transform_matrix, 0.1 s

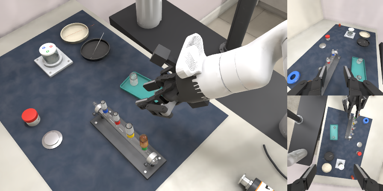R 338 -163 1192, 6 11 -99, 96 27 9, 85. L 405 84 984, 39 -65 -65, -86 -51 -1, 42. Camera 615 344 1451, -35 -46 -82, -77 64 -4
right matrix: -0.281 0.958 0.059 0.338 0.956 0.273 0.111 -0.163 0.090 0.088 -0.992 1.192; gripper: 0.085
left matrix: 0.325 -0.862 0.389 0.405 -0.562 -0.507 -0.654 0.084 0.760 -0.006 -0.649 0.984; gripper: 0.042

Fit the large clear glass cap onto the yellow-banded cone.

right matrix: -0.281 0.958 0.060 0.338 0.955 0.273 0.111 -0.163 0.090 0.089 -0.992 1.192
left matrix: 0.275 -0.903 0.330 0.380 -0.588 -0.430 -0.685 0.049 0.760 -0.006 -0.649 0.973
